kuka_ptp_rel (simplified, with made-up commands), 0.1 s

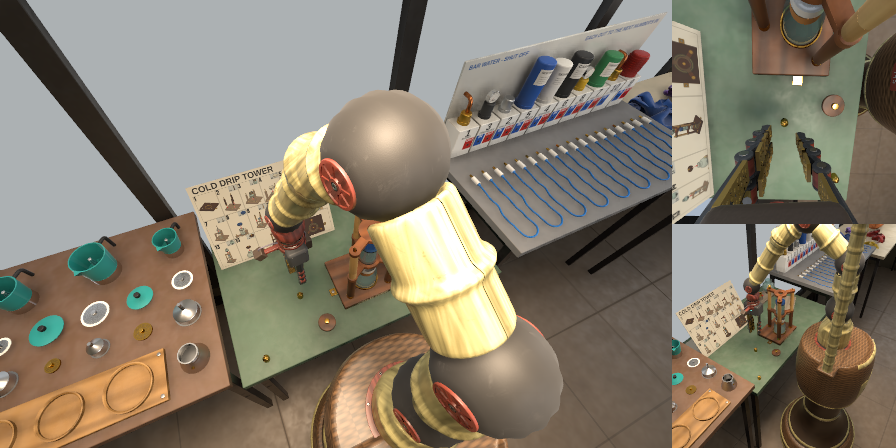R joints -15 1 40 108 0 31 101, 444 109 161, -1 -1 -100, -100 -8 1, 34. Torso joints 241. Base. Head -23 55. Camera 43 165 961, 53 -22 -82, -39 -92 0

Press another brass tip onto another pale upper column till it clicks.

PTP_REL {A1 -0.36, A2 2.12, A3 1.31, A4 -1.06, A5 0.11, A6 -2.32, A7 -0.13}
